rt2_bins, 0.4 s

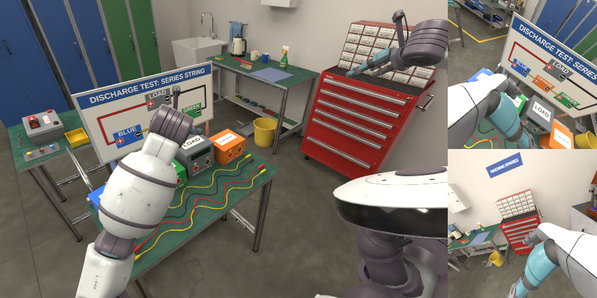R 455 -530 1312, 74 -14 -66, -23 -97 -5, 119, tips 21 -14 152, 30 130 154, 6 130 155. L 776 52 1139, 27 -75 -60, -77 -55 34, 119, tips 21 14 152, 30 -130 154, 6 -130 154. Base. Camera 208 374 1571, 58 -54 -61, -68 -74 1

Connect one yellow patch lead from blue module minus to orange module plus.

0 128 128 128 128 128 128 0 128 128 128 128 128 128 128 128 128 128 128 128 128 128 128 0 128 128 128 128 128 128 128 128 128 127 128 127
